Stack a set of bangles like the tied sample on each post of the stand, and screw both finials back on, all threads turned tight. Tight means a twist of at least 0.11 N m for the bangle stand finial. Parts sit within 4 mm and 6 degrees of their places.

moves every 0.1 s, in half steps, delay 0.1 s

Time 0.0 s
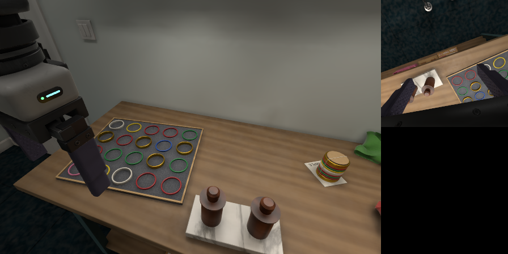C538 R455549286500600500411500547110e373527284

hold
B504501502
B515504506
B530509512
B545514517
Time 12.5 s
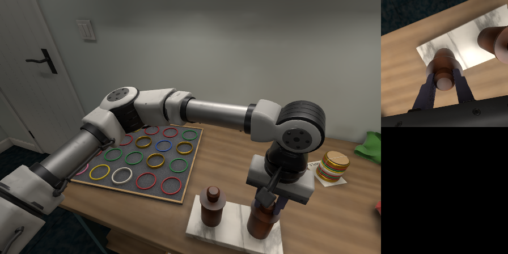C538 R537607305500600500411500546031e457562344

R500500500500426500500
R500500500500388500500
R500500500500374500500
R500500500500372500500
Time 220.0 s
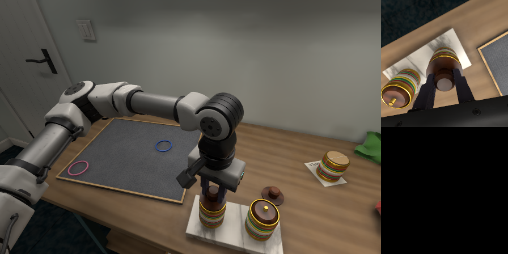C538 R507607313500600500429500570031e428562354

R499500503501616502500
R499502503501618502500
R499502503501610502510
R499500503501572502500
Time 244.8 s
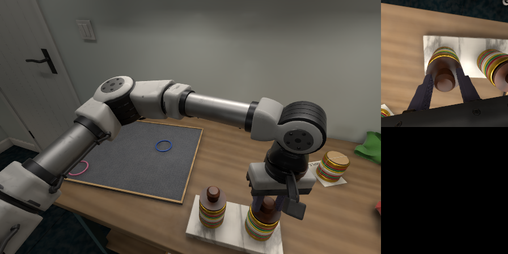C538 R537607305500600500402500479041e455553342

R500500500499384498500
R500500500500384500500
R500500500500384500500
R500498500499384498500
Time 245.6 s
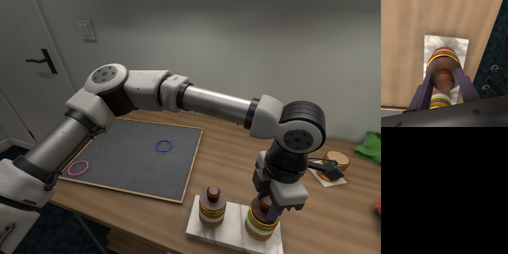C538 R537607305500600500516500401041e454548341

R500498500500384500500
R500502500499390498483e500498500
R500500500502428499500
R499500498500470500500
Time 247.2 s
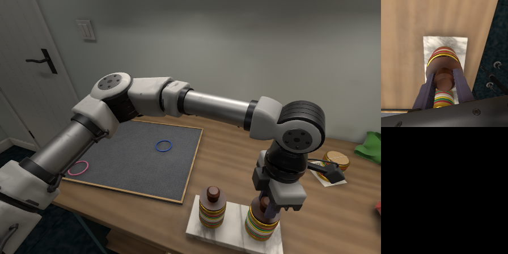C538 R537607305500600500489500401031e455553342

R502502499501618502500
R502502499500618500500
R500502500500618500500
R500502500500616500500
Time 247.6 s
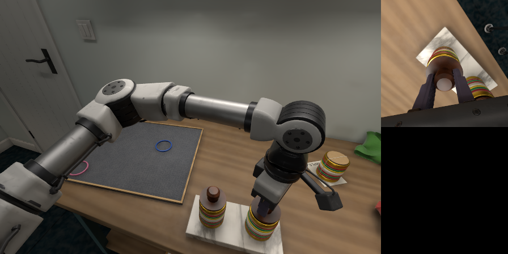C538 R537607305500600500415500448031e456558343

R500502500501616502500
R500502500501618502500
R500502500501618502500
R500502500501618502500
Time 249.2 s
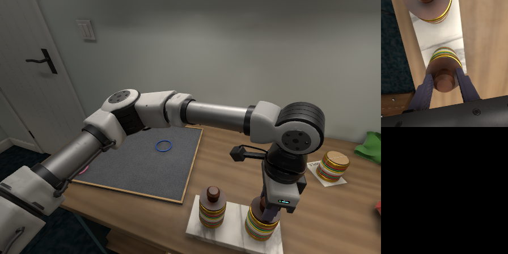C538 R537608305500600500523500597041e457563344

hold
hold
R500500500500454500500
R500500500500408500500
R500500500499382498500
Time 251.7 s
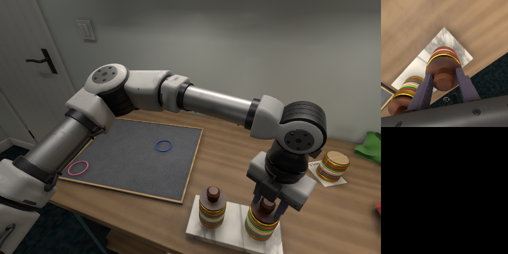C538 R537607305500600500581500441041e454547341

R499500498500468500500
hold
hold
hold
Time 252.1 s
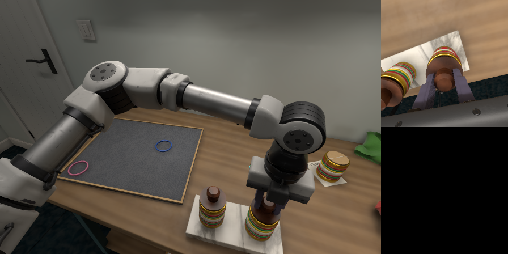C538 R537607305500600500592500461031e454546340

R501500502500508500492
R501500502500546500500
R501500502500588500500
R501500502500614500500
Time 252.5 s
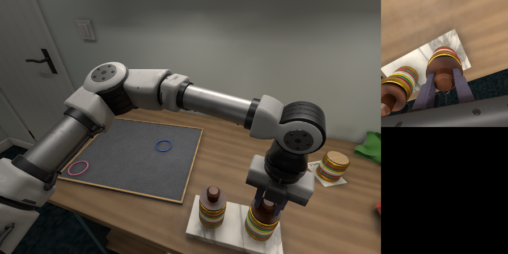C538 R537607305500600500577500436031e454548341

R501500502500620500500
R501500502501620502500
R500500500501620502500
R500500500501620502500
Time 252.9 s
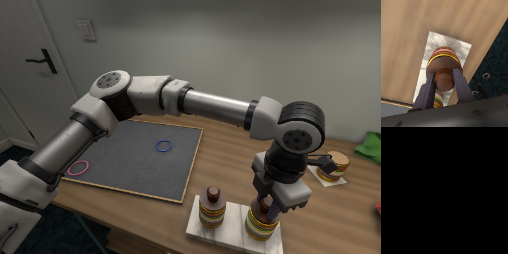C538 R537607305500600500505500400031e455553342

R500502500500620500500
R500502500500620500500
R500502500501618502500
R500502500501618502500
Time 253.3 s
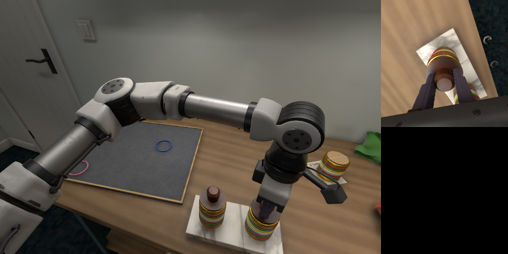C538 R537608305500600500437500422031e455556343

R500502500500620500500
R500502500500620500500
R500502500501618502500
R500502500501618502500
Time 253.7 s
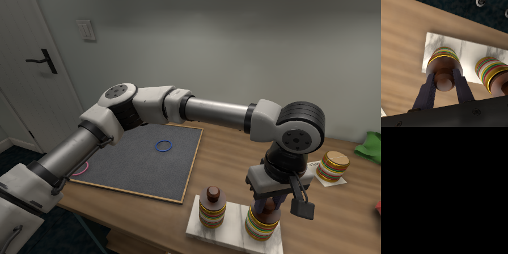C538 R537608305500600500400500503031e456560344

R500502500501620502500
R500502500501620502500e504520500
R500502500501618502500
R500502500501618502500
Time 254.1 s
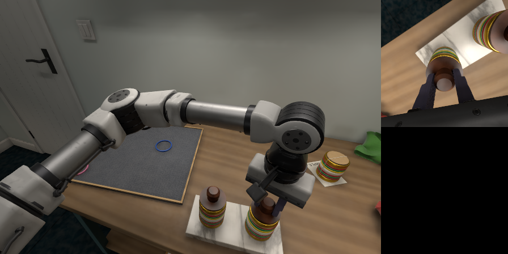C538 R537608305500600500434500575031e457564344

R500502500501620502500e497484499
R500502500501620502500
R500502500503612501510
R500502500503572501500
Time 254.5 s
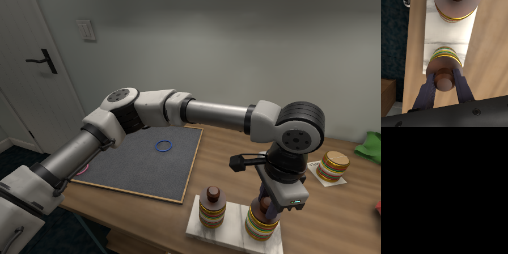C538 R537608305500600500510500600031e457563344

R500502500503530501500
hold
R500500500500500500500
hold
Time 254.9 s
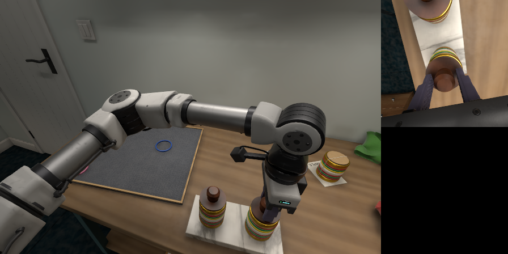C538 R537608305500600500523500597041e457564344

hold
hold
R500500500500452500500
R500500500500402500500
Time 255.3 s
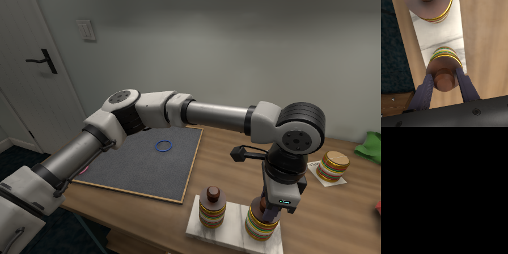C538 R537608305500600500513500599041e457563344

R500500500500374500500
R500500500500374500500
R500500500499374498500
R500500500501374497500
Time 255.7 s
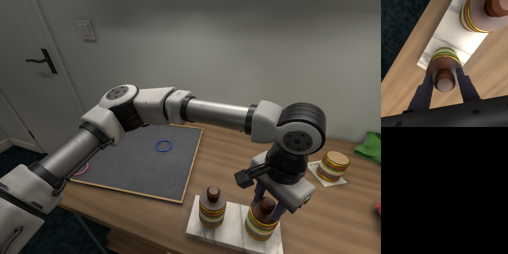C538 R537608305500600500433500574041e456560343

R500500500499374498500
R500500500500374500500
R501498502500372500500
R500498500499372498500
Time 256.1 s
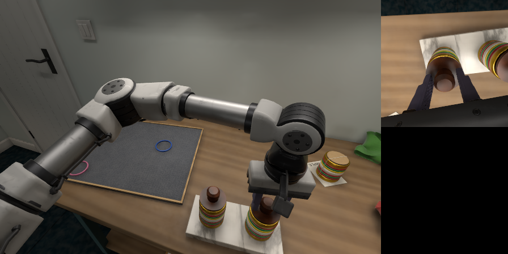C538 R537608305500600501400500507041e456556343

R500500500499374498500
R500500500499374498500
R500500500499374498500
R500500500499374498500
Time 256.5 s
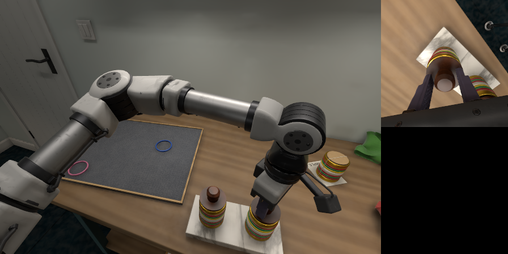C538 R537608305500600500440500420041e455550341

R500500500500374500500
R500500500500372500500e500498500
R500500500499372498500
R500500500499374498500e497494499
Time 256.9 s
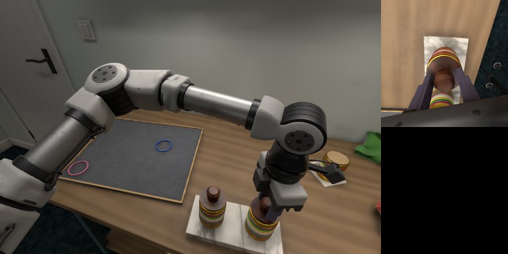C538 R537608305500600500512500401041e454547341

R500498500500374500500e500502500
R499500498500382500483e501508502
R500502500500422500500
R501500502502466499500
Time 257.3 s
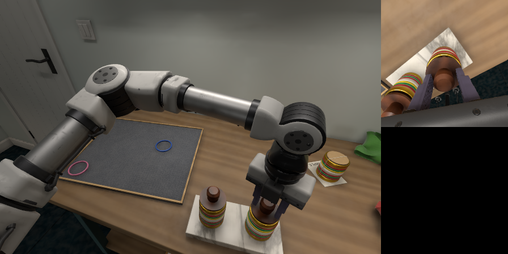C538 R537608305500600500584500445041e454548341

R500498500500494500500
hold
hold
R500500500500508500492
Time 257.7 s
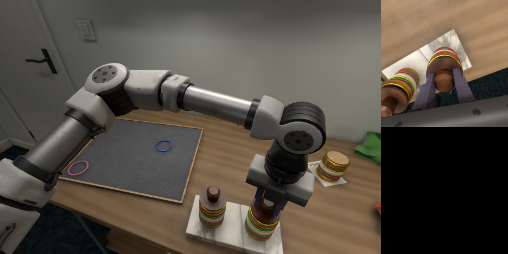C538 R537608305500600500585500448031e454547341

R500500500500548500500
R500500500500592500500
R500500500500620500500
R499500498500624500500
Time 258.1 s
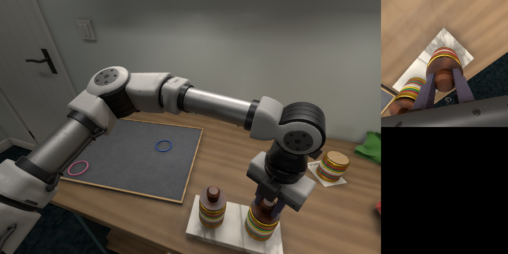C538 R537608305500600500547500412031e455551342

R500500500501624502500
R500500500501624502500
R500500500501624502500
R498500501501624502500
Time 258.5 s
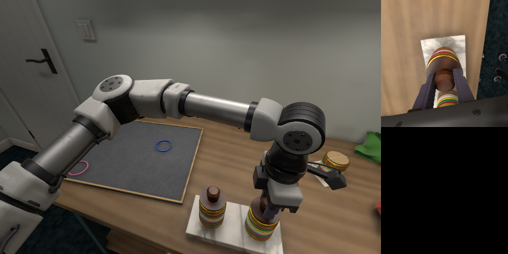C538 R537608305500600500464500407031e455555343

R498500501501626502500
R498500501501626502500
R500500500501624502500
R500502500501624502500
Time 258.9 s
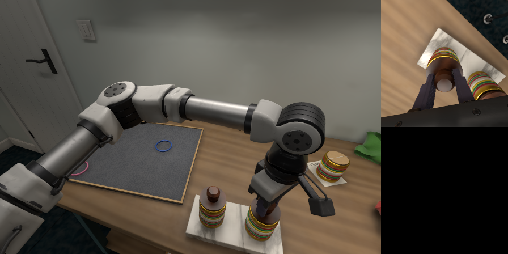C538 R537608305500600500410500457031e456558343

R501502502501624502500
R501502502501626502500
R501502502501624502500
R501502502501624502500
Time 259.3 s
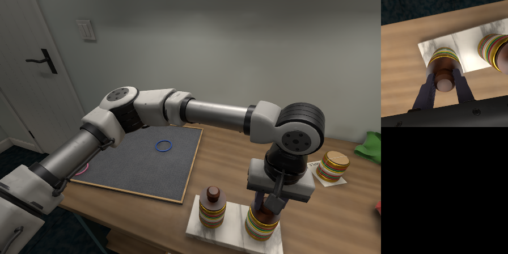C538 R537608305500600500409500541031e456562344

R501502502501624502500
R501502502501622502500e502502499
R501500502501604502500e499486498
R501500502503586501500
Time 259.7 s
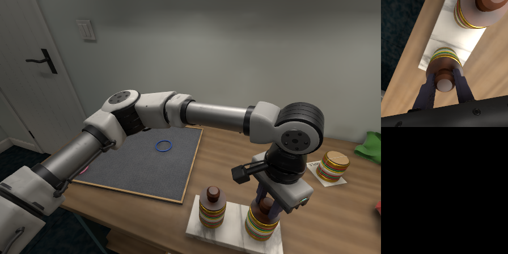C538 R537608305500600500470500595031e457564344

R501500502503576501500
R501500502502568499500
R502500499502546499500
R500500500
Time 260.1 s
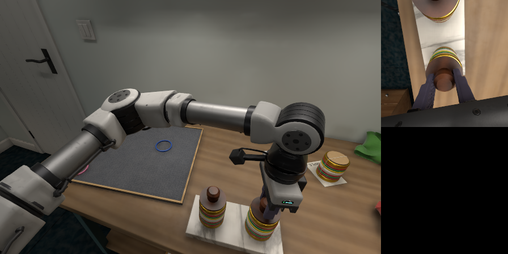C538 R537608305501600500521500598031e457563344

hold
hold
R500500500500502500519
hold
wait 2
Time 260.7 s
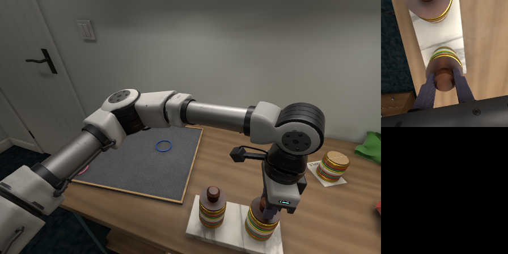C538 R537608305501600500523500597031e457563344

hold
hold
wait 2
R500478500
R499454498
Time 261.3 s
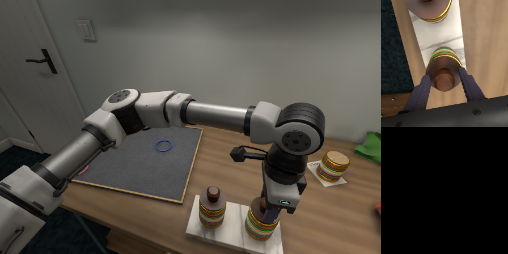C538 R537608305501600500523499597050e457563344

R497428495
R495418489500500500540
R491412476500498500540
R485414460498500501540
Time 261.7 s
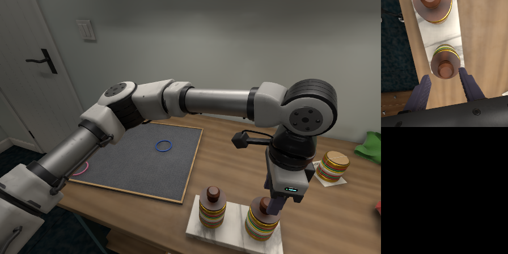C538 R536596304501600501523499597050e457557342

R482420449498500501540
R481426447501500502540
R484438457
R489454468
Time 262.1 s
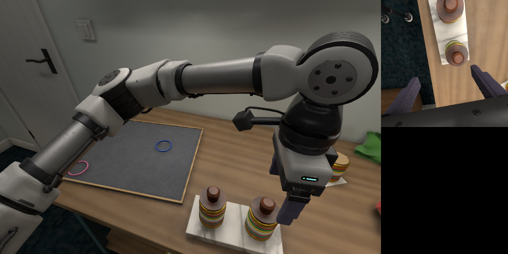C538 R533578294500600501523499597092e460546337

R494476483
hold
hold
hold
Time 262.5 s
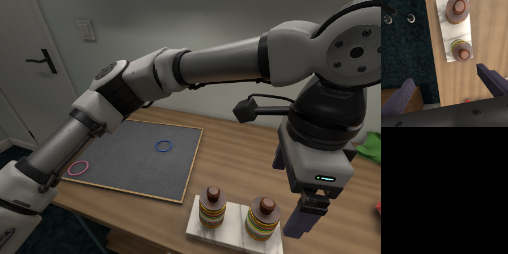C538 R532573291500600501523499597109e460544336

hold
hold
hold
hold
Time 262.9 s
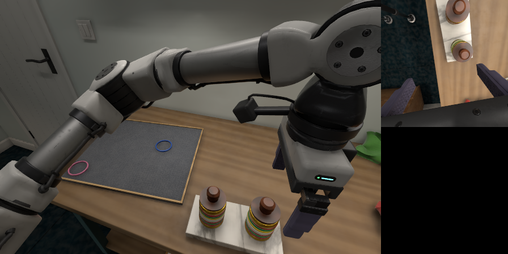C538 R532573291500600501523500597109e460544336

hold
hold
hold
hold
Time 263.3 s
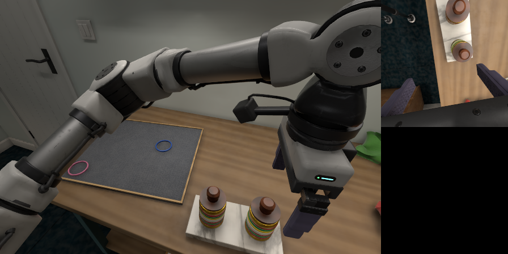C538 R532573291500600501523500597109e460544336

done
